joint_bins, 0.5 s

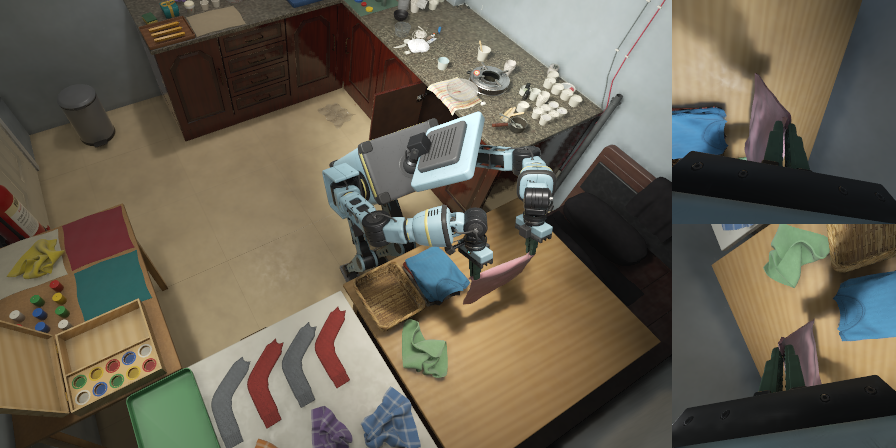R joints 152 10 -82 61 89 -98 -38, 638 -54 1110, 41 2 -91, -91 0 -42, 6. L joints 157 25 -91 70 95 -95 -45, 645 174 1111, 41 1 -91, 91 0 41, 5. Torso joints 278. Base. Camera 1018 -782 2361, -50 27 -83, 44 90 3

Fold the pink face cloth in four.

128 126 128 127 128 128 129 16 128 127 128 129 127 129 131 6 128 128 128 128
